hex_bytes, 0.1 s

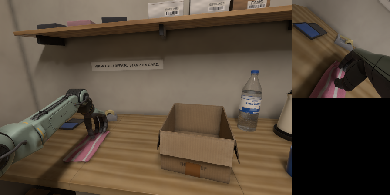R -285 384 705, 0 100 0, 16 0 99, 38, tips 20 27 149, 27 85 150, 5 85 150, -16 86 145. Camera 417, -1 28 96, 100 5 0

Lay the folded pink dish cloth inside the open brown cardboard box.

839806804800800800AB1800800800800800800800800800800800800
